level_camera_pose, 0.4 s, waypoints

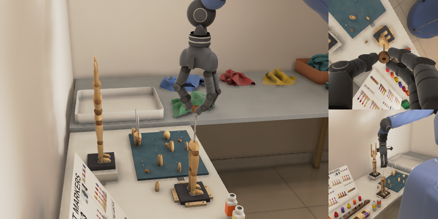R 98 403 995, -1 100 0, 87 1 -49, 16, tips 0 -21 176, 15 18 178, -15 17 177. Camera 709, 1 39 92, 100 -2 0
R525601499499600500587501451016t500500500i500500500m500500500

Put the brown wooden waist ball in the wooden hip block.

R525613499499600500587501451002t500508497i500494498m500496499
